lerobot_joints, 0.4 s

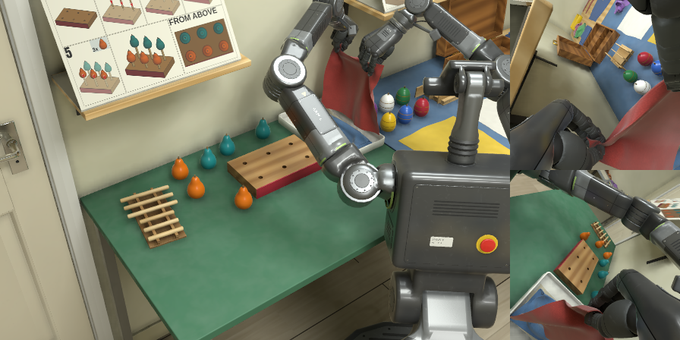R joints 133 -9 -79 40 135 -88 -75, 525 170 263, 22 19 -96, -64 77 1, 0, tips 16 42 125, 21 53 126, 4 49 126, -12 47 121, -28 48 110. L joints -34 141 69 67 117 -66 -31, 676 256 252, 25 20 -95, -63 78 0, 0, tips 15 -40 123, 22 -53 126, 4 -51 125, -13 -47 122, -27 -49 109. Torso joints 109. Base. Camera -990 395 1083, 78 6 -62, 7 -100 0
{"right_j1.pos": 133.0, "right_j2.pos": -9.3, "right_j3.pos": -79.1, "right_j4.pos": 39.5, "right_j5.pos": 134.5, "right_j6.pos": -87.7, "right_j7.pos": -75.1, "right_grip.pos": 0, "right_thumb_x.pos": 16.2, "right_thumb_y.pos": 42.1, "right_thumb_z.pos": 124.9, "right_index_x.pos": 21.1, "right_index_y.pos": 52.9, "right_index_z.pos": 126.4, "right_middle_x.pos": 3.7, "right_middle_y.pos": 48.7, "right_middle_z.pos": 126.4, "right_ring_x.pos": -12.1, "right_ring_y.pos": 47.3, "right_ring_z.pos": 121.5, "right_little_x.pos": -27.7, "right_little_y.pos": 48.5, "right_little_z.pos": 109.7, "left_j1.pos": -33.9, "left_j2.pos": 141.0, "left_j3.pos": 69.4, "left_j4.pos": 66.7, "left_j5.pos": 117.0, "left_j6.pos": -65.7, "left_j7.pos": -31.4, "left_grip.pos": 0, "left_thumb_x.pos": 15.2, "left_thumb_y.pos": -40.0, "left_thumb_z.pos": 123.2, "left_index_x.pos": 21.7, "left_index_y.pos": -53.0, "left_index_z.pos": 126.2, "left_middle_x.pos": 4.0, "left_middle_y.pos": -50.7, "left_middle_z.pos": 124.6, "left_ring_x.pos": -12.8, "left_ring_y.pos": -47.4, "left_ring_z.pos": 121.6, "left_little_x.pos": -27.3, "left_little_y.pos": -48.7, "left_little_z.pos": 109.4, "t1.pos": 108.7, "forward.pos": 0.0, "left.pos": 0.0, "turn_left.pos": 0.0}

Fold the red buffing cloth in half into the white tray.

{"right_j1.pos": 133.0, "right_j2.pos": -11.2, "right_j3.pos": -79.0, "right_j4.pos": 35.7, "right_j5.pos": 134.2, "right_j6.pos": -88.8, "right_j7.pos": -76.7, "right_grip.pos": 1, "right_thumb_x.pos": 17.8, "right_thumb_y.pos": 64.1, "right_thumb_z.pos": 115.7, "right_index_x.pos": 19.8, "right_index_y.pos": 39.3, "right_index_z.pos": 121.1, "right_middle_x.pos": 4.5, "right_middle_y.pos": 41.6, "right_middle_z.pos": 122.5, "right_ring_x.pos": -12.1, "right_ring_y.pos": 47.1, "right_ring_z.pos": 121.4, "right_little_x.pos": -27.7, "right_little_y.pos": 49.3, "right_little_z.pos": 109.6, "left_j1.pos": -34.7, "left_j2.pos": 141.5, "left_j3.pos": 69.5, "left_j4.pos": 65.0, "left_j5.pos": 116.9, "left_j6.pos": -65.5, "left_j7.pos": -32.8, "left_grip.pos": 0, "left_thumb_x.pos": 17.2, "left_thumb_y.pos": -57.1, "left_thumb_z.pos": 116.2, "left_index_x.pos": 20.0, "left_index_y.pos": -39.8, "left_index_z.pos": 120.9, "left_middle_x.pos": 4.4, "left_middle_y.pos": -46.4, "left_middle_z.pos": 122.4, "left_ring_x.pos": -12.8, "left_ring_y.pos": -48.2, "left_ring_z.pos": 121.6, "left_little_x.pos": -27.2, "left_little_y.pos": -48.7, "left_little_z.pos": 109.4, "t1.pos": 108.7, "forward.pos": 0.0, "left.pos": 0.0, "turn_left.pos": 0.0}
